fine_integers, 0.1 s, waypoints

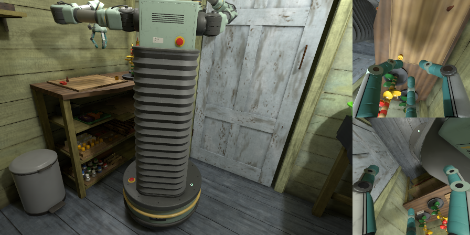R 238 -138 1171, 0 0 -100, 0 100 0, 142, tips 0 -82 147, 71 41 147, -71 41 147. L 330 498 1051, 1 0 -100, -24 97 0, 41, tips 0 28 146, 25 -15 147, -25 -14 147. Base. Camera -1017 -82 1117, 92 1 -39, 4 -100 6
23832,-13758,117094,3,-31392,-3,14210,0,-8183,14668,7076,4084,14671,-7072,4081,14673,32991,49825,105077,-3786,31120,-58,4087,0,2814,14645,2471,-1454,14653,-2460,-1439,14661,0,0,0

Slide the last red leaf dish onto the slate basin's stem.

23887,-13813,117078,1,-31394,-21,14210,0,-8180,14669,7068,4079,14675,-7068,4078,14675,24841,57404,97636,-3746,31149,-26,4125,0,2806,14639,2390,-1404,14645,-2458,-1378,14663,-9,18,11
